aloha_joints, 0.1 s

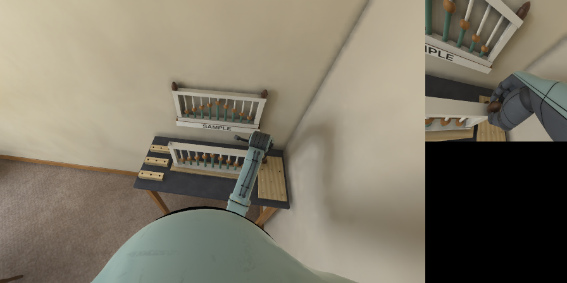R joints 33 14 103 -7 -81 10, 567 -318 1057, 0 0 -100, 72 -69 0, 23, tips 18 34 149, 31 76 150, 7 76 149, -14 51 68. Torso joints 830. Base. Head -9 53. Camera 103 -12 1803, 60 -10 -79, -16 -99 0
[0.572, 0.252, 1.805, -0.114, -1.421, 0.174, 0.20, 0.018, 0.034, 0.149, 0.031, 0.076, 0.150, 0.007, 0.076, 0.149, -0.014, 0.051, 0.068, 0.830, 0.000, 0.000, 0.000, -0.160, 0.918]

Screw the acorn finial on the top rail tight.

[0.490, 0.275, 1.772, -0.339, -1.490, 0.511, 0.07, 0.021, 0.050, 0.144, 0.030, 0.067, 0.147, 0.007, 0.070, 0.147, -0.014, 0.052, 0.068, 0.830, 0.000, 0.000, 0.000, -0.159, 0.918]
